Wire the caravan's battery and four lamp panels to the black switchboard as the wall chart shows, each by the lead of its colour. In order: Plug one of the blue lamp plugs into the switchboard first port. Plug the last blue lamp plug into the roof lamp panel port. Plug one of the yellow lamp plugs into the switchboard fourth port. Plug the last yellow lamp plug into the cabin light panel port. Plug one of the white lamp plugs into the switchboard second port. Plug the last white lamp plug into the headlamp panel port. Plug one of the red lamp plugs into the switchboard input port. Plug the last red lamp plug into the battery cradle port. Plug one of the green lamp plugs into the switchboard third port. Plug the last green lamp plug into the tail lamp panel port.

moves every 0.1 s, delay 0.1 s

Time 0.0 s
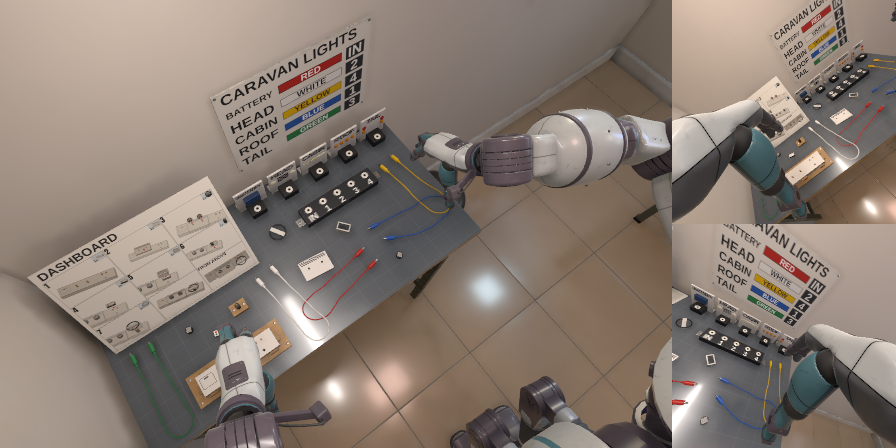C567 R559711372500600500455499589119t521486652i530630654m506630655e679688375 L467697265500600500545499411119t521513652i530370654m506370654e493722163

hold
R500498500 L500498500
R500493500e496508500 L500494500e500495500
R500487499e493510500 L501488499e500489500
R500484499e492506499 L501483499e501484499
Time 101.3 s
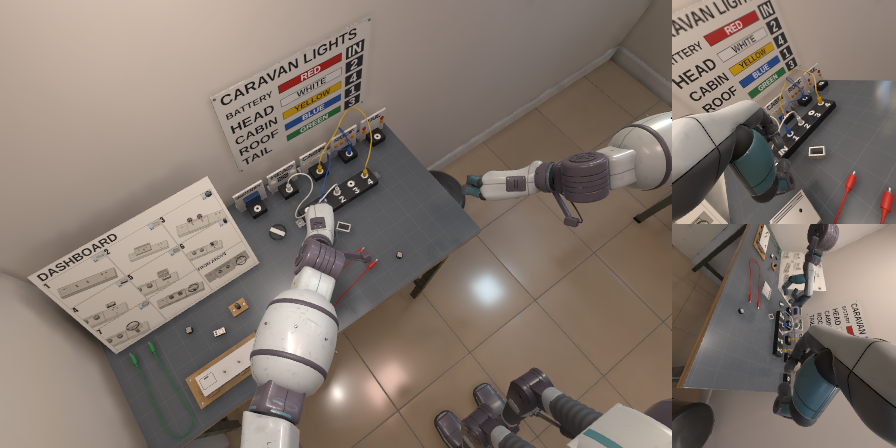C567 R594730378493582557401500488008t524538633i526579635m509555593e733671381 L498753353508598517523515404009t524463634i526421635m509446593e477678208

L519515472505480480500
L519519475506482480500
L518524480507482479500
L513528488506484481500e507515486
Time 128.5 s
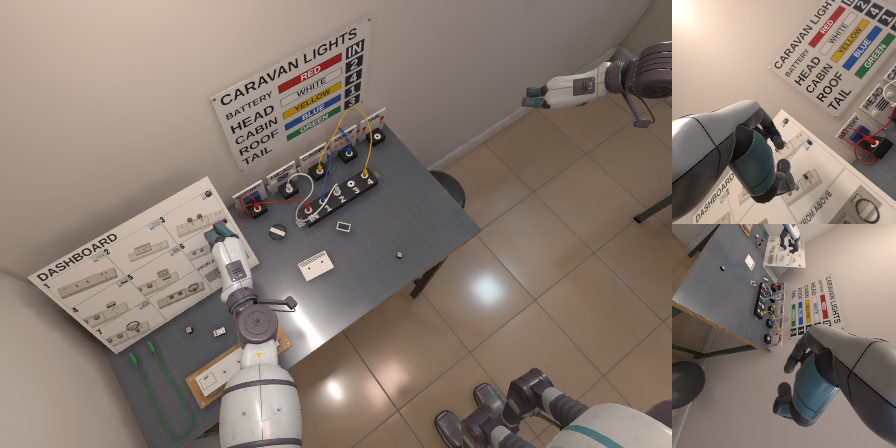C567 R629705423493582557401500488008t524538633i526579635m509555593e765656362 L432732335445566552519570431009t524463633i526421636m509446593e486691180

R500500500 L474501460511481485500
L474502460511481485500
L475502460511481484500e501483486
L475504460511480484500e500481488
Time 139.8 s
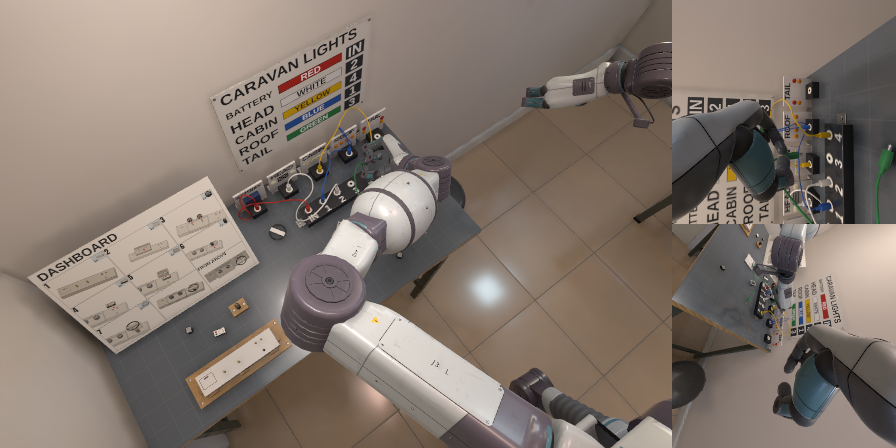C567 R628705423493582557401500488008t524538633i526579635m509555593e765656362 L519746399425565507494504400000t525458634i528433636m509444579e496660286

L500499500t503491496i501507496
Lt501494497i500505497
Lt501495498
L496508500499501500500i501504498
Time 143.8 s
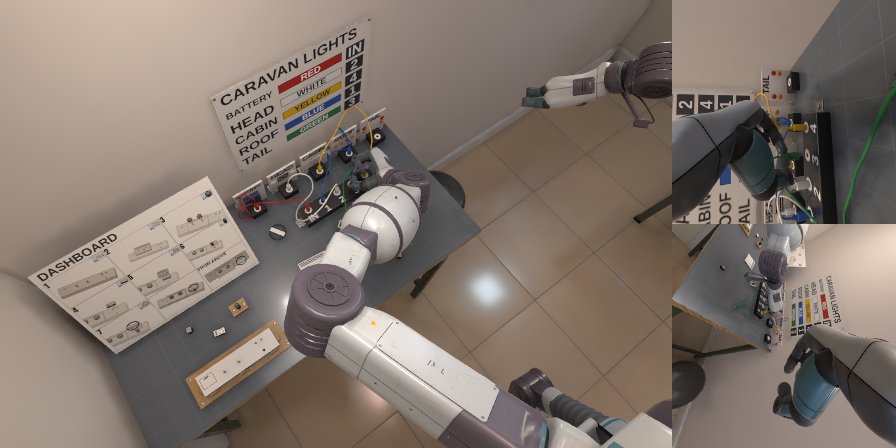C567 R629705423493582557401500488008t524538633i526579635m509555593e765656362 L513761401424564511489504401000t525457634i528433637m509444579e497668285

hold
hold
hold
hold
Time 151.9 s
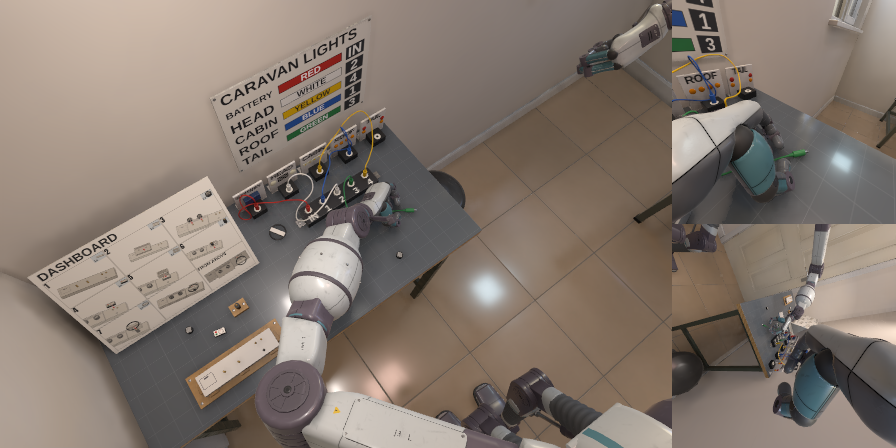C567 R656697446453577544431500427008t524538633i526579635m509555593e767656359 L548774379560580499498500400009t524462634i526421635m509445593e485692251

hold
L507503504500499500500e501497506
L514506507500498500500e502496511
L517508505e503498511
L513508502e503500507
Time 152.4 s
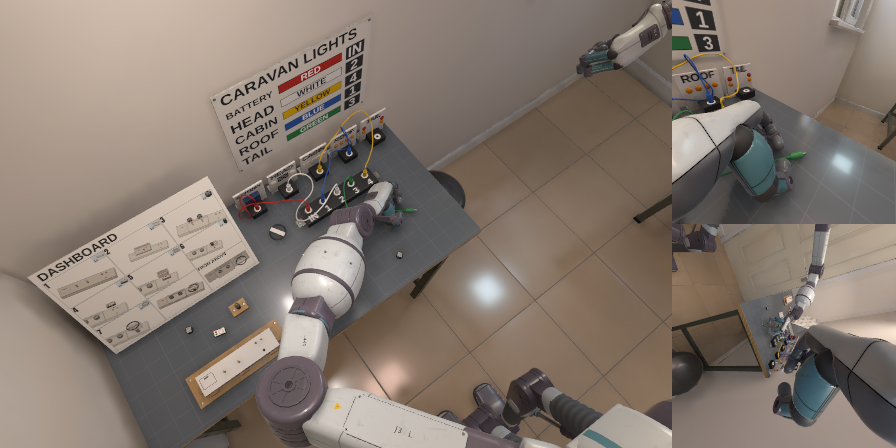C567 R656697446453577544431500427008t524538633i526579635m509555593e767656359 L551775380560580499499500400009t524462634i526421635m509445593e485692253

L508509500e503503504
L504510499
hold
hold
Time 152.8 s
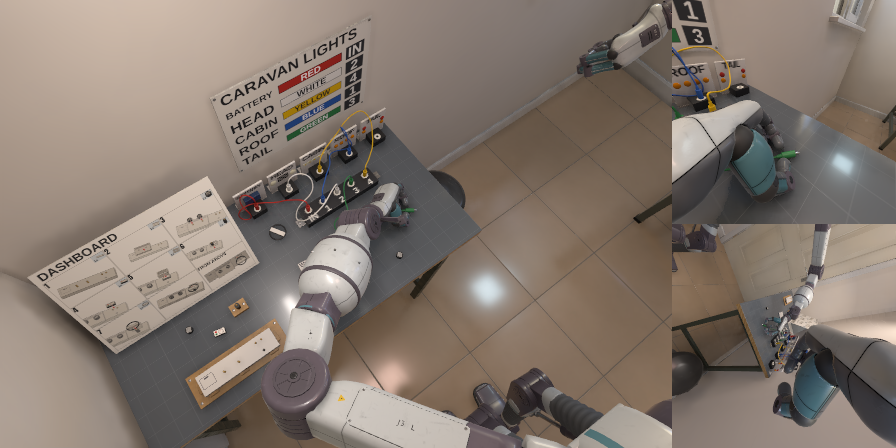C567 R656697446453577544431500427008t524538633i526579635m509555593e767656359 L555778381560580500500500400008t525462633i526421635m509445593e487693255

hold
Li500501500
Lt499497501i500505500
L501504500
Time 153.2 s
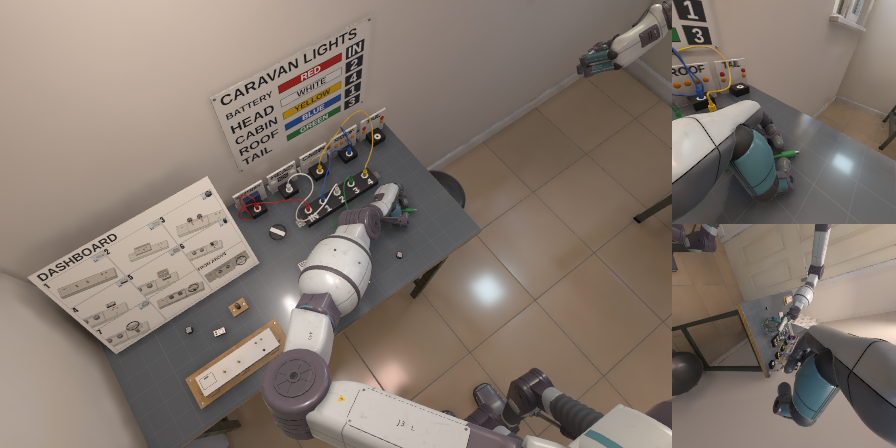C567 R656697446453577544431500427008t524538633i526579635m509555593e767656359 L555778381560580500500500400008t525462633i526422635m509445593e487693255

Li501505500
Lt499497500i501505500
Lt499497500i501505500
Li500505500
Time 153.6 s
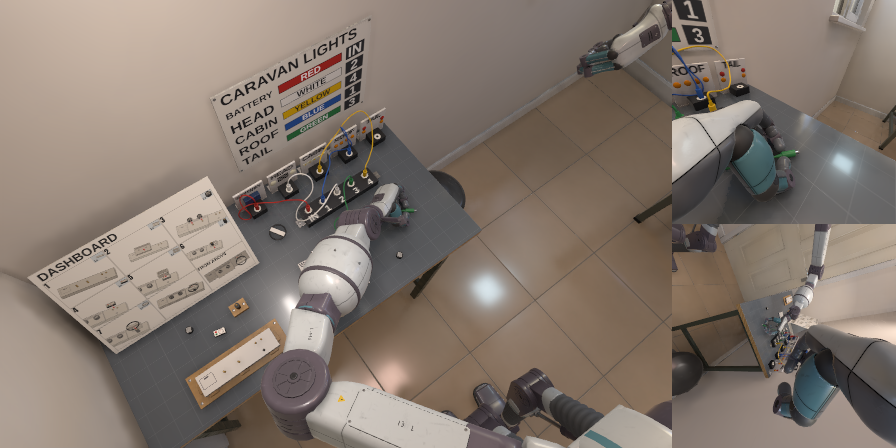C567 R656697446453577544431500427008t524538633i526579635m509555593e767656359 L555778380560580499500499400002t526459633i527429635m509445593e487693255

Lt498496500i500505500
Lt498500500i500501499
Lt499497499i501502498m500500498
Lm500500496
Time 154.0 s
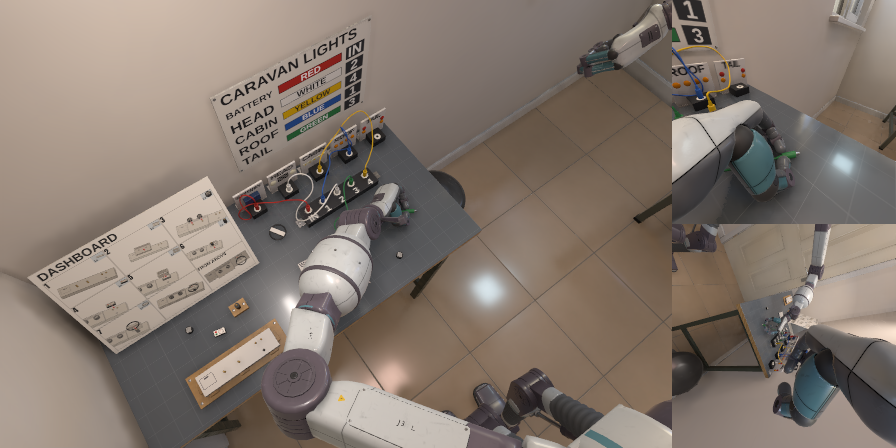C567 R656697446453577544431500427008t524538633i526579635m509555593e767656359 L555779381560580500500500400000t526459633i527431635m509445593e487693255

Li500503499
Lm500500496
Lm500500497
Lt499496499m500500497
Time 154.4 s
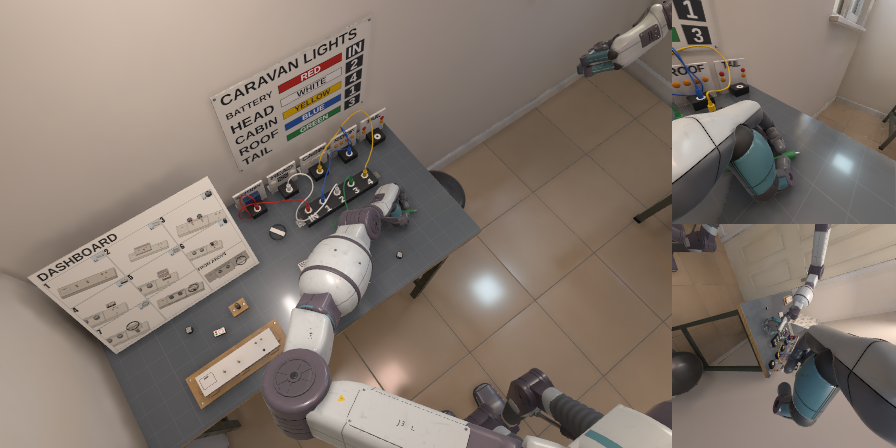C567 R656697446453577544431500427008t524538633i526579635m509555593e767656359 L555779381560580500500500400000t526459632i527432635m509445588e487693255

L500502500
L500492500
L498479500501500501500
L489464497503502505500i501504498e489472492
L479458492505504509500t501496499m500500499e486467485
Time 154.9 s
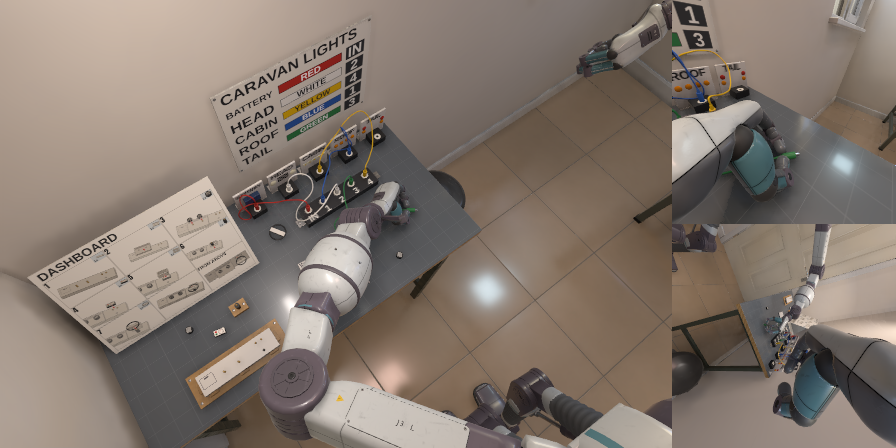C567 R656698446453577544431500427008t524538633i526579635m509555593e767656359 L555775381559581500500500400000t525458632i527432635m509445586e485690255

L465459488506506511500t501495499i501505498m500500498e486471476
L454465484507507512500t501494498e487478469
L449465483507507513500i501506497m500500498
L450465482506506513500t500493497i501507496
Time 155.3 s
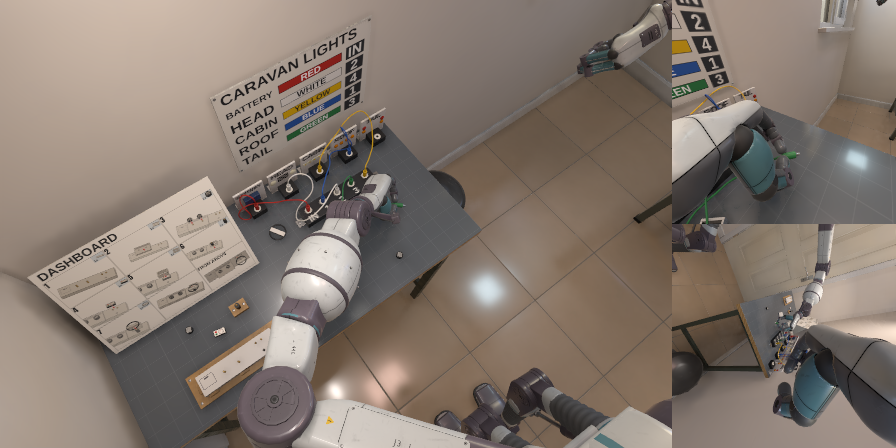C567 R656697446453576544431500427008t524538633i526579635m509555593e767657359 L540758376546589504492509401000t525457633i528432636m509445584e480677245

L453461483506507513500i501508496m500500498
L455459484506507513500t501492497e494482469
L457455486506507513500i502509495m500499498e495480472
L461452489506507513500t502491496e496479475
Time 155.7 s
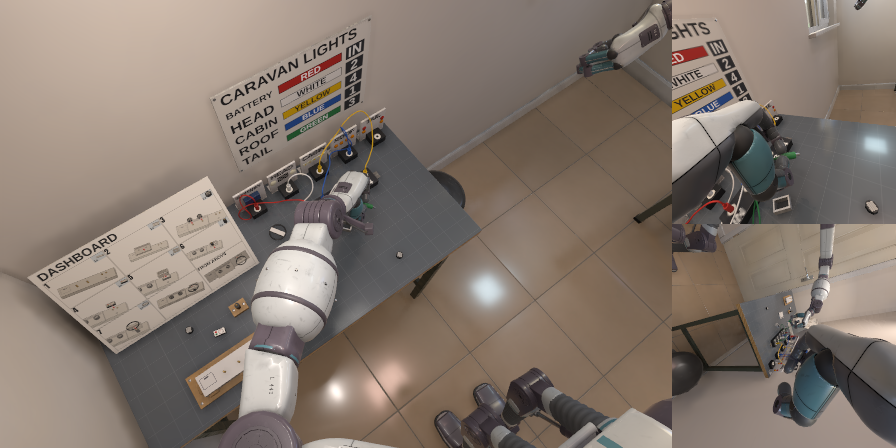C567 R656697446453577544431500427008t524538633i526579635m509555593e767657359 L519742369529595510480516403000t524457633i527432636m509445582e476670231

L472449498506507512500e498482487
L483443510506507513500t501490496m500500498e499479500
L499445523506507513500e500478516
L514452533506507513500t501493497i501507496e502479529
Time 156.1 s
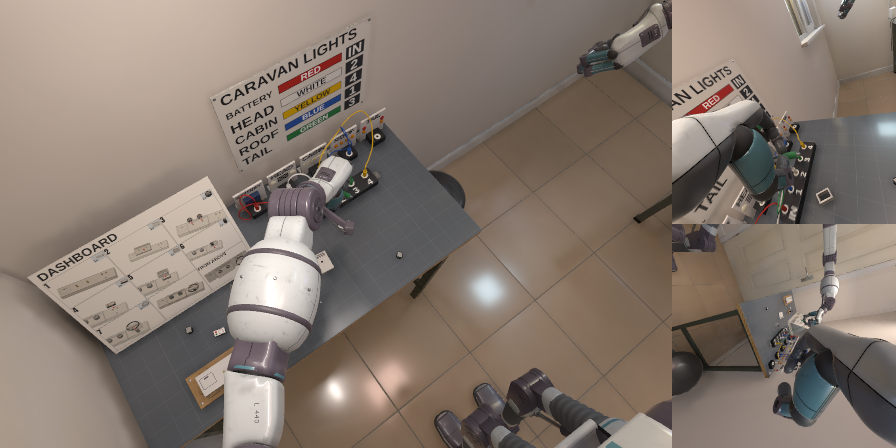C567 R656697446453576544431500427008t524538633i526579635m509555593e767656359 L505720369512598518467521408000t525457633i528432636m509444580e475661224

L524461543506507513500t501494497e504481538
L529470548506506513500t501495498i501506497e507484546
L531488551506506513500e510490551
L531498554507507513500t501494497e513494552
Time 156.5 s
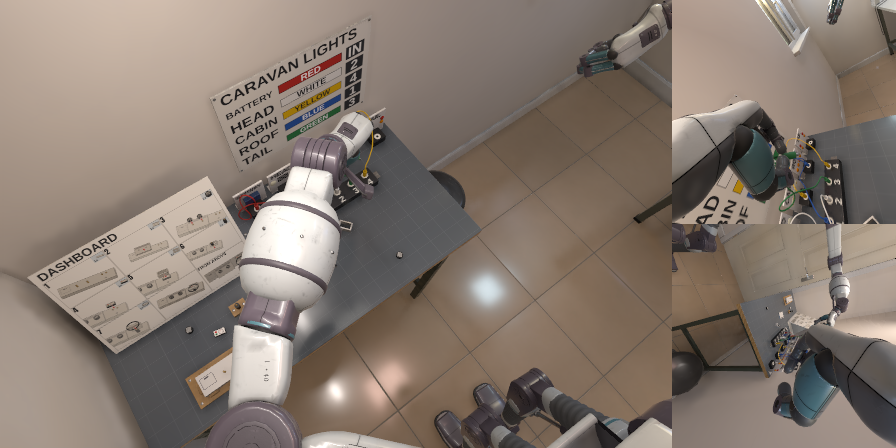C567 R656698446453577544431500427008t524538633i526579635m509555593e767657359 L513703386496596526453521414000t525457633i528432636m509444579e476654240

L531513553507507513500t501493497i501507496e516500553
L530521552507507513500t501492496i501508495e518505551
L528528550507507513500t501491496i501509495e520510550
L526534548507507514500t502490496e521515546
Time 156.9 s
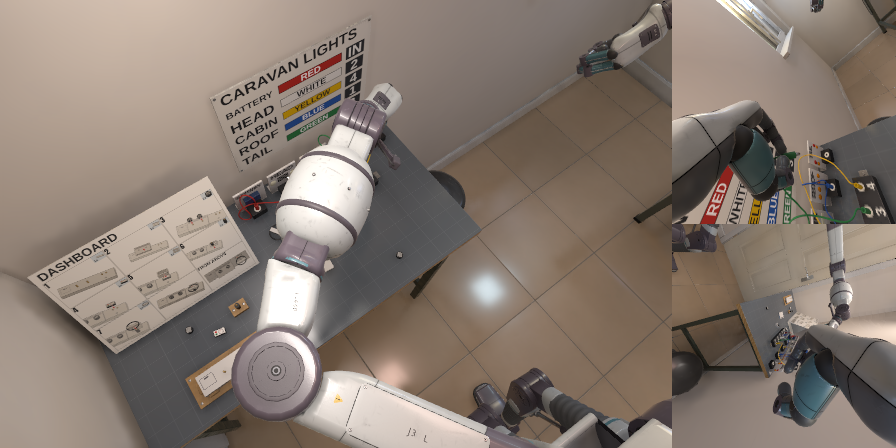C567 R656697446453577544431500427008t524538633i526579635m509555593e767656359 L526706409481591536441519422000t525457633i527432636m509444579e483652263

L523539545507507514500e522519543
L520544541507507513500i502510494e523523539
L514551534507507513500e521528531
L508557527507508514500e519533524
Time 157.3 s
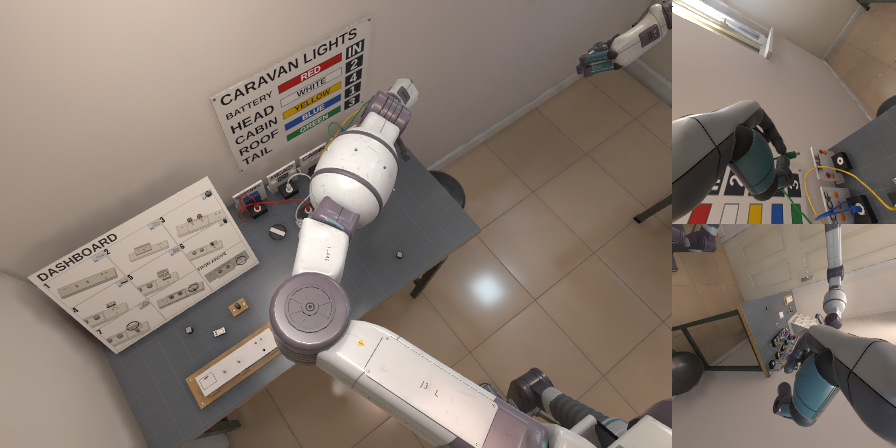C567 R656698446453577544431500427008t524538633i526579635m509555593e767657359 L535721429469583547430513430000t525457634i527432636m509444579e493660282

L503562520507508514500e517538518
L499562516507507513500
L497556512506506511500
L496549508504505509500
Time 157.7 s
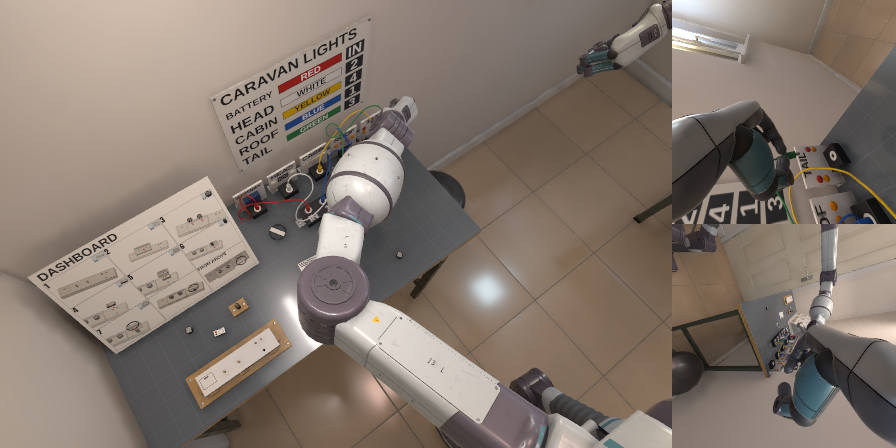C567 R656697446453577544431500427008t524538633i526579635m509555593e767656359 L537745439459570558421504439000t525457634i527432636m509444579e501673291

L496537506503503505500
L496527504
L498515502
Lt500493497i502508496
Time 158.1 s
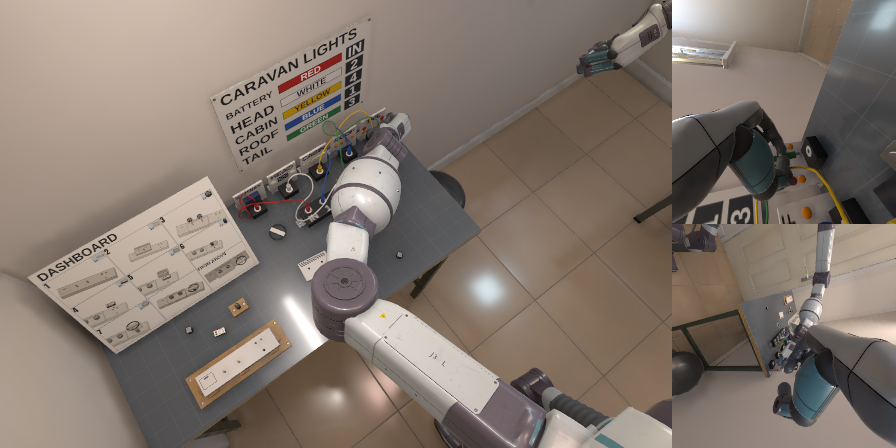C567 R656697446453577544431500427008t524538633i526579635m509555593e767656359 L535761443457565563418500443000t525457634i527432636m509444579e506684293

Lt500495498i501506497
hold
L500501500500500501500t500494497i501507496
L502501500t501491496i502510495m500500501
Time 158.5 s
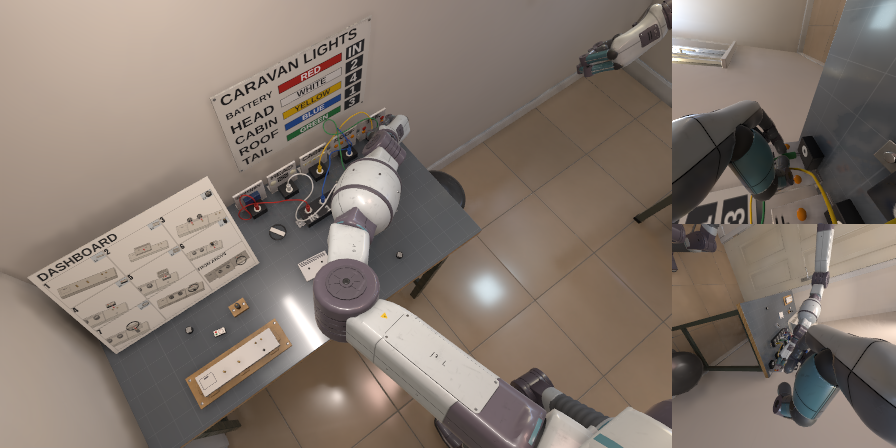C567 R656697446453577544431500427008t524538633i526579635m509555593e767656359 L535762443457564563418501443000t525457634i527432637m509444579e506685293

L504502499499500501500t501490495i502511494
Lm500499500
Lt501489495m500500499
hold
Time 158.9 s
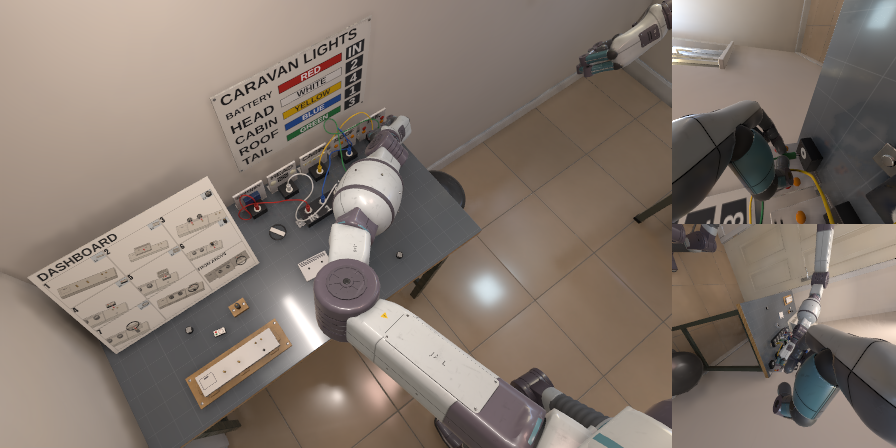C567 R656697446453577544431500427008t524538633i526579635m509555593e767656359 L536763442456564563418499443000t524457634i527432637m509444579e507686294

hold
L501501501504500502500
L502503502507500503500
L501506501506500502500t501488495i502512493
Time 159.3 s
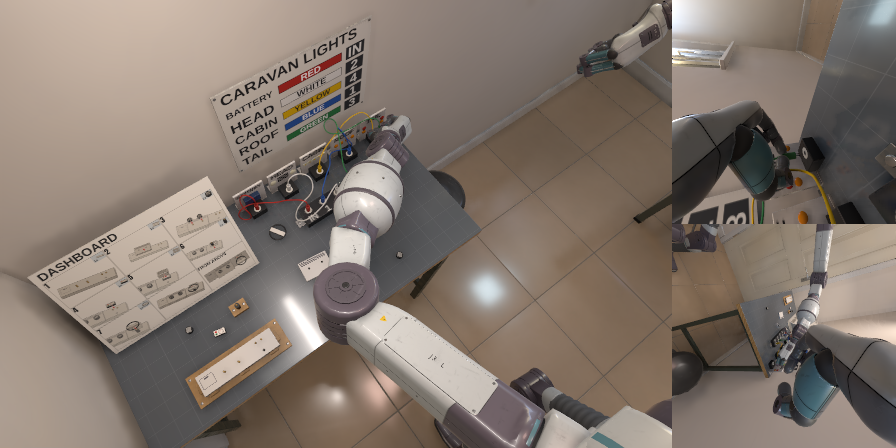C567 R656697446453577544431500427008t524538633i526579635m509555593e767656359 L536763443455562565418499443000t524457634i527432637m509444578e507688293

L499502501t501489495i502511493
L500503500
L501504500
L501506500
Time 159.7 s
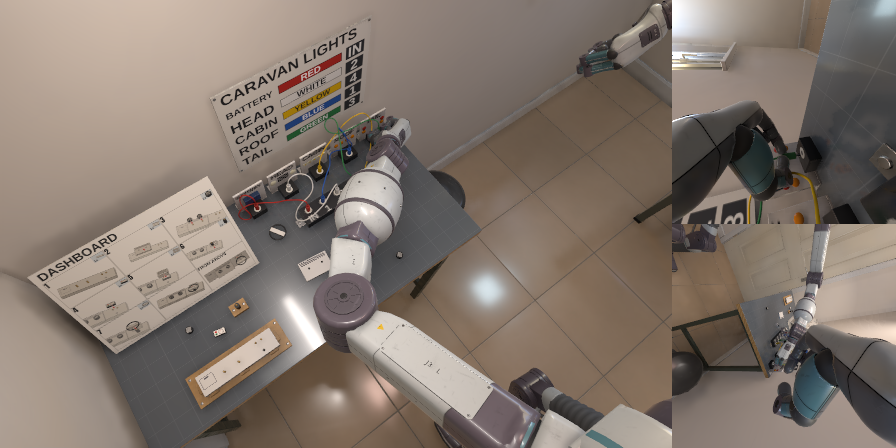C567 R656697446453577544431500427008t524538633i526579635m509555593e767656359 L536764443454558567418501443000t524457634i527432637m509444578e507695290

L500506500
L500505500
L500505500t502487494i503513492
L499505500t502485493i503515491
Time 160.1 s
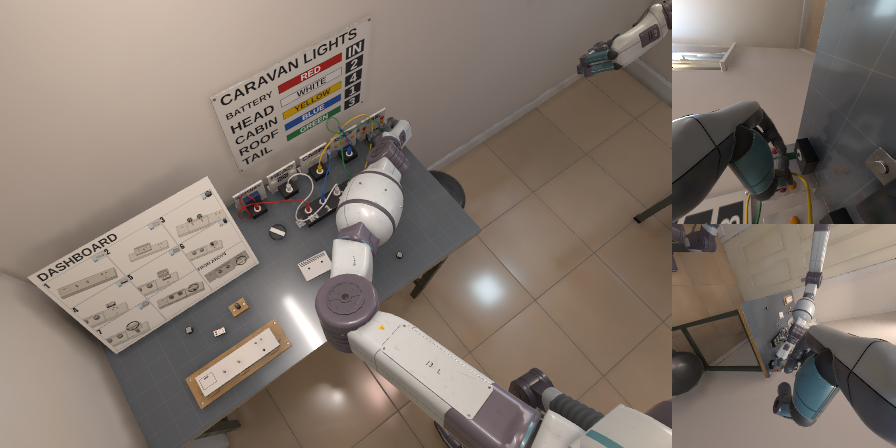C567 R656697446453577544431500427008t524538633i526579635m509555593e767656359 L536765443454558567418501443000t524457634i527432637m509444578e508697290

Lt502484492i503517490
Lt503482491i502519488
Lt504480490i503521486
Lt504479489i504522485
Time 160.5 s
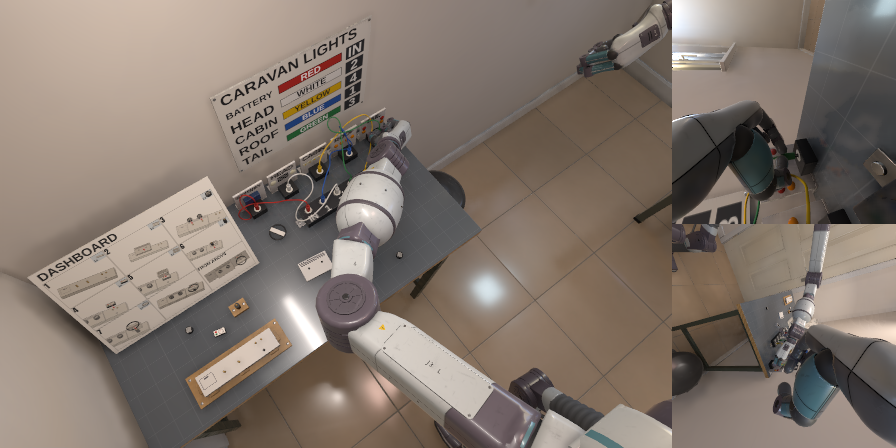C567 R656698446453577544431500427008t524538633i526579635m509555593e767656359 L536766443454558567418501443000t522456633i527432638m509444578e508697290

Lt505479489
L498505499
L497508499
L496510498
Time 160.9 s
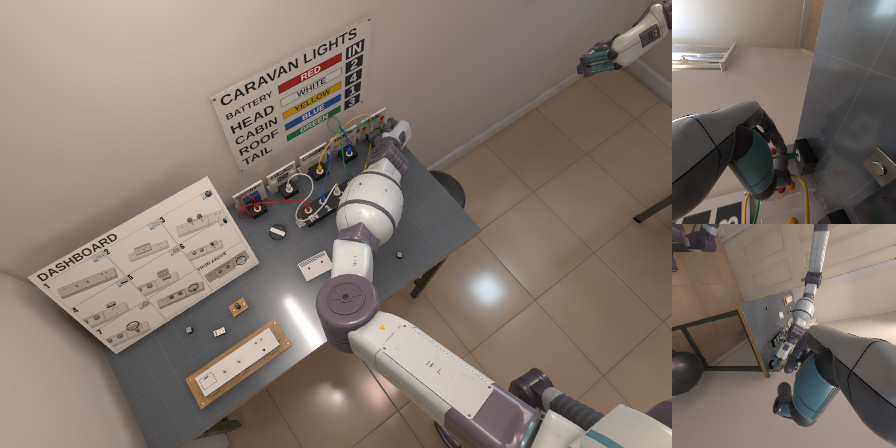C567 R656697446453577544431500427008t524538633i526579635m509555593e767656359 L536766443454558568418501443000t522455633i528431638m509444578e508697290

L496510498
L496511498
L496511498
L496511498
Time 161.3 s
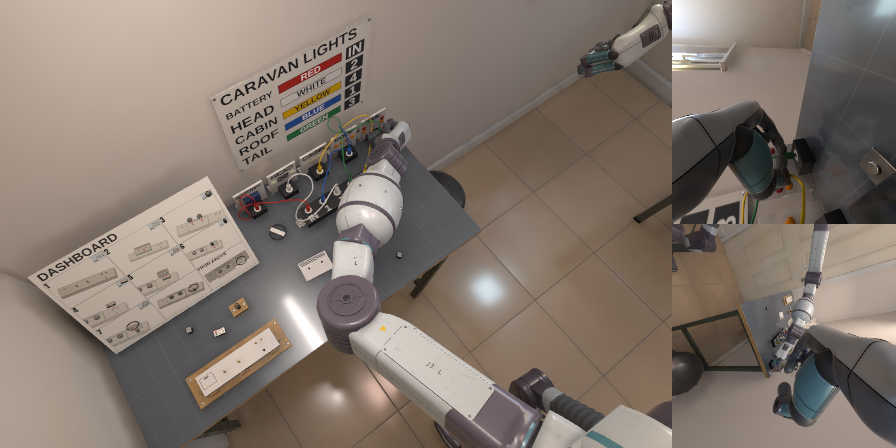C567 R657697446453576544431500427008t524538633i526579635m509555593e767656359 L536767443455558568418502443000t521455633i527431638m509444578e509698290

L495511498
L495510499
L495510500
L496510500
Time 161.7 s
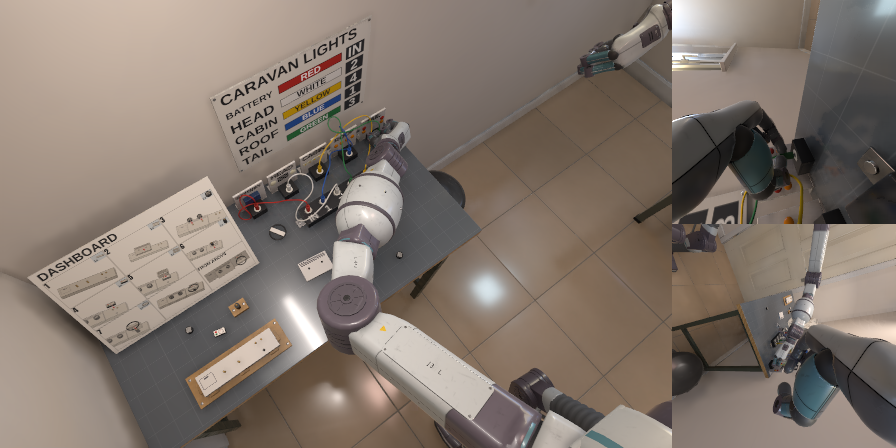C567 R657697446453576544431500427008t524538633i526579635m509555593e767656359 L536767443455558568418502443000t521455633i527431638m509444578e509698290

L497510499
hold
L497507498
hold
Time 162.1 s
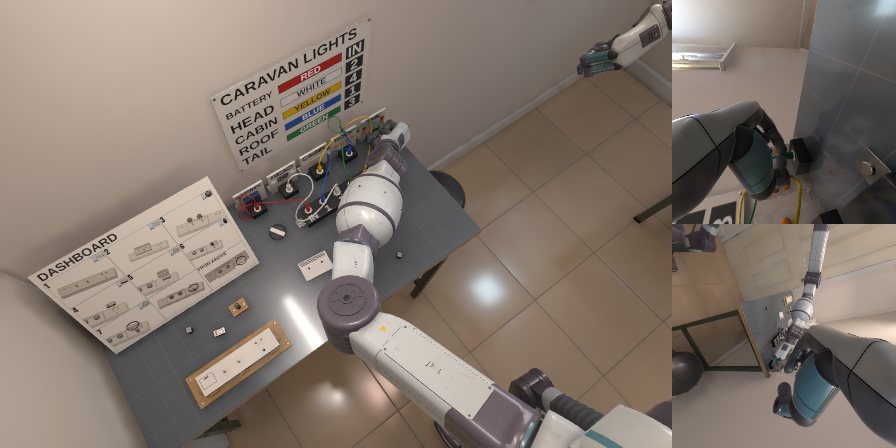C567 R656697446453577544431500427008t524538633i526579635m509555593e767656359 L536768443455558568418502443000t521455633i527431638m509444578e509699290

hold
L497508499
L496509499
hold
L495510498
L495510499
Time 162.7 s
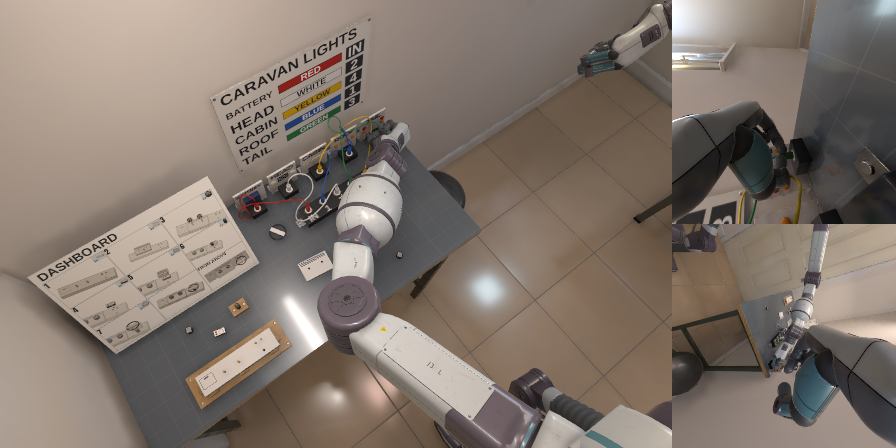C567 R657697446453576544431500427008t524538633i526579635m509555593e767656359 L536768443455558568418502443000t521455633i527431638m509444578e509699290

L496510500
L497510500
hold
L497510499
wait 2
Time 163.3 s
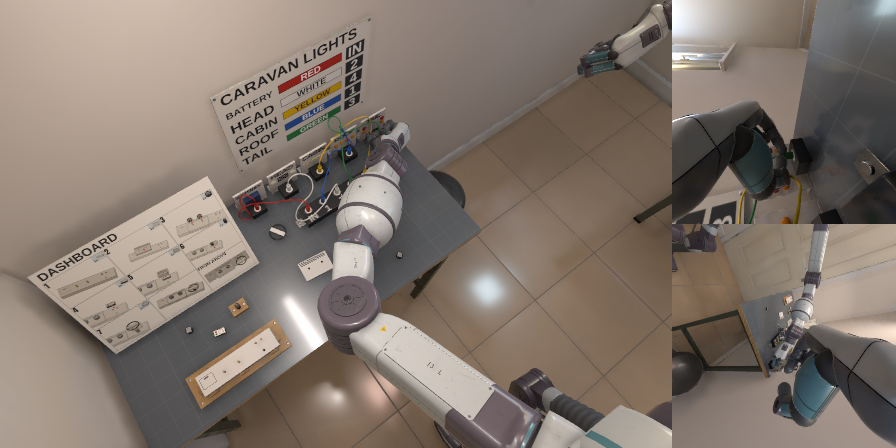C567 R656697446453576544431500427008t524538633i526579635m509555593e767656359 L536768443455558568418502443000t521455633i527431638m509444578e509699290

L497510498
L497510497
L497510497
L497510496
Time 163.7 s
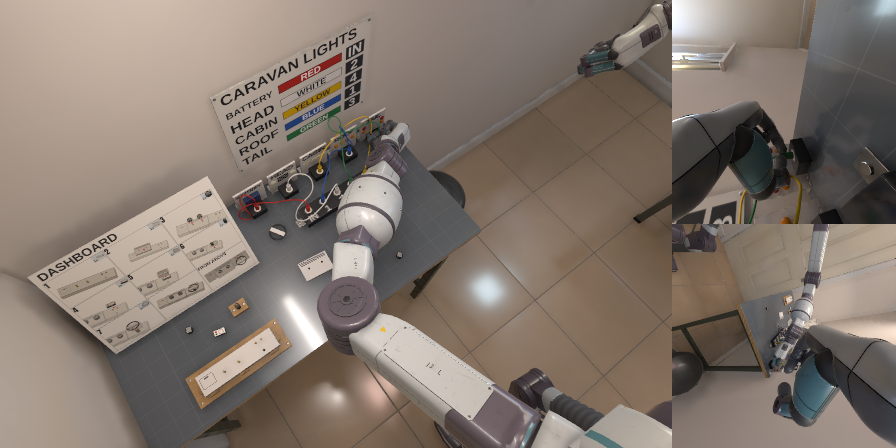C567 R657697446453576544431500427008t524538633i526579635m509555593e767656359 L536768443455558568418502443000t521455633i527431638m509444578e509699290

hold
L497510497
hold
hold
L497506497t505482490i504520486m500500501
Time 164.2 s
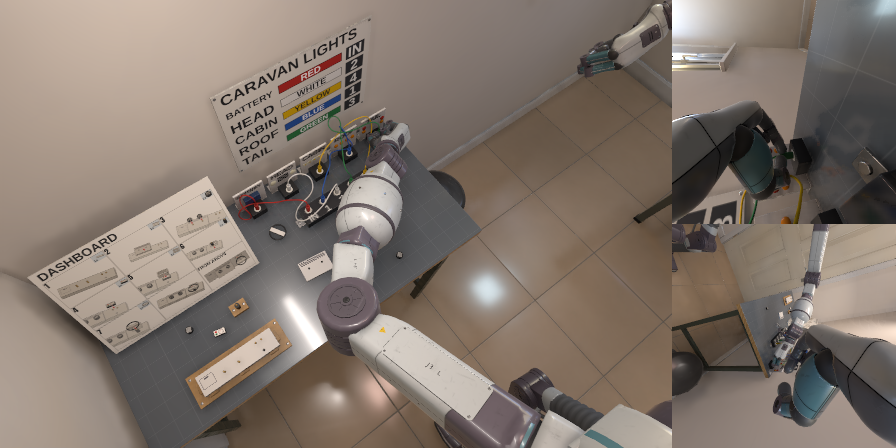C567 R657697446453576544431500427008t524538633i526579635m509555593e767656359 L536768443455558568418502443000t521455633i527431638m509444578e509699289

L497503497t504492495i502509492m500501506
L497501498t503503500i499495497m500502510
L497500498t503508501i499491497m499500508
Lt502509501i499491498m499499508
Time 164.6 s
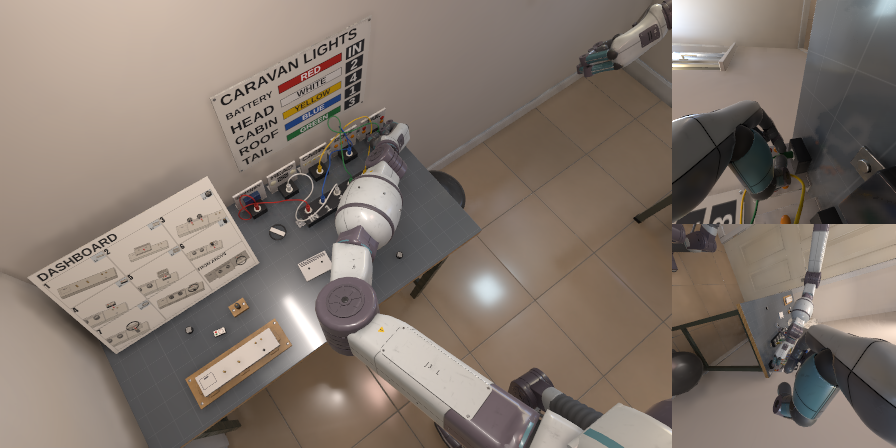C567 R656698446453577544431500427008t524538633i526579635m509555593e767656359 L535768443454558567418501443000t522455632i527429637m509446584e508699289

Lt500506501m500500505
L501500500t500501500i500498500m500500503
Li500500501m500500501
Lm500500501
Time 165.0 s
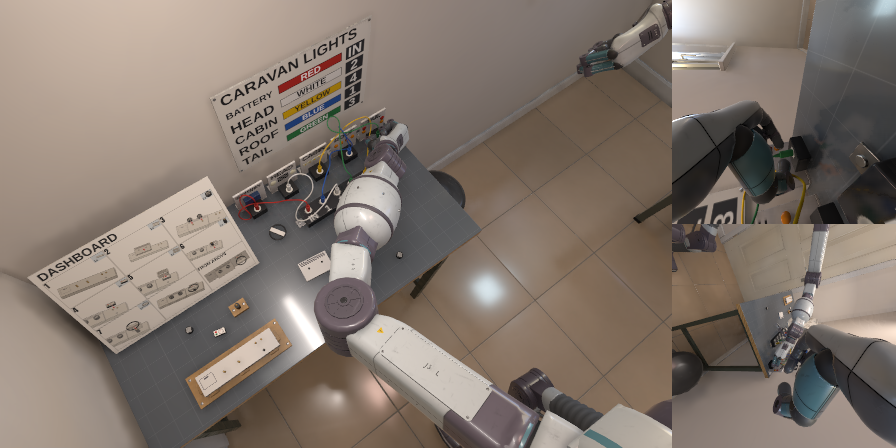C567 R656697446453576544431500427008t524538633i526579635m509555593e767656359 L535768442454558567418501443009t524463634i526420635m509446592e508698289

Li500501500
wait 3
L500502500
hold
hold
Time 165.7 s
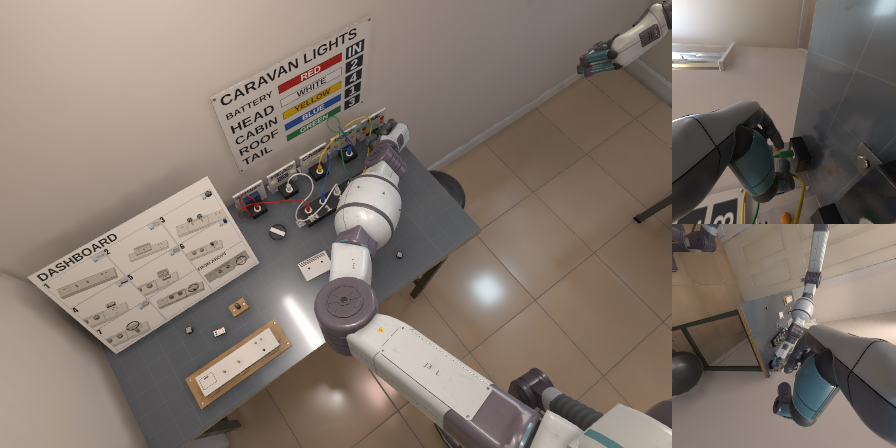C567 R656697446453577544431500427008t524538633i526579635m509555593e767656359 L535768442454558567418501443008t524462633i526421635m509446593e508698289

hold
L505498493t500502500i500498500
L510493485t500506500i499495500
L513478480t500510502i499492500
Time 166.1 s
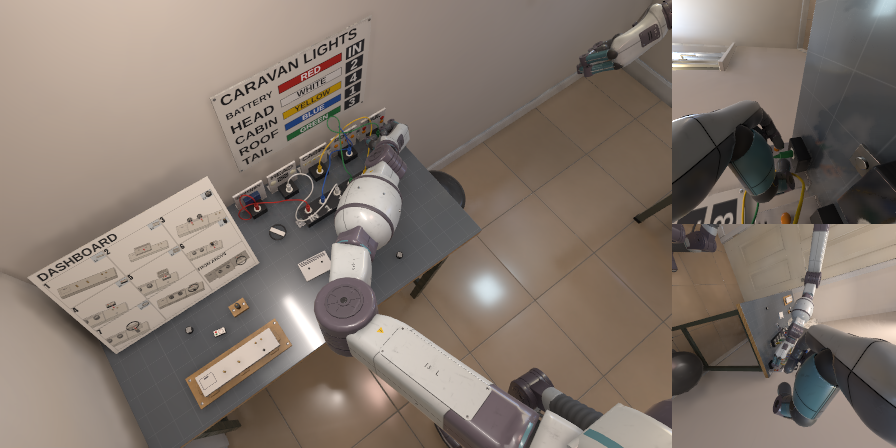C567 R656697446453577544431500427008t524538633i526579635m509555593e767656359 L536768441454558567418501443009t524462633i526421635m509446593e507699288

L513462478t500511502i499490500
L511454473t499511503i498489503
L507458464t497510508i498492507
L503466454t496508509i498494509e473485464
